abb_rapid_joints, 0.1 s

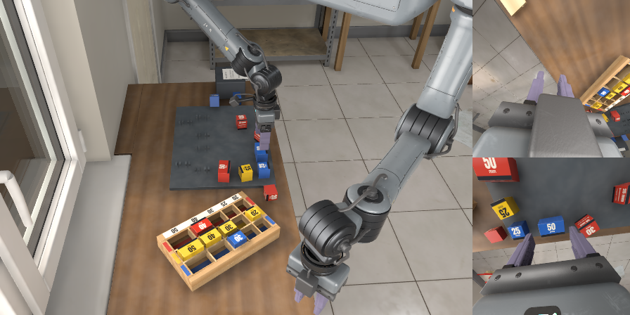R joints 7 55 -103 114 7 -58 -44, 16 -220 92, 0 0 -100, -70 -71 0, 69. L joints 5 -2 1 92 -21 -97 20, 460 213 204, 0 0 -100, 0 -100 0, 30. Torso joints 622. Base. Camera 895 374 946, -59 -46 -66, -63 78 1
T_ROB_R: MoveAbsJ [6.8,55.3,-103.0,113.9,7.0,-58.4,-43.9], vmax, fine, tool0;
T_ROB_R: g_MoveTo 69.4;
T_ROB_L: MoveAbsJ [5.3,-2.4,1.5,91.6,-21.1,-97.3,19.8], vmax, fine, tool0;
T_ROB_L: g_MoveTo 30.3;
Set_torso [621.6];
Set_base [0.0,0.0,0.0];

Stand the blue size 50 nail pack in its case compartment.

T_ROB_R: MoveAbsJ [7.7,54.5,-104.2,112.4,7.1,-57.5,-43.1], vmax, fine, tool0;
T_ROB_L: MoveAbsJ [5.3,-2.3,1.3,91.5,-21.0,-97.1,19.9], vmax, fine, tool0;
Set_torso [622.8];
Set_base [0.0,-0.2,0.0];
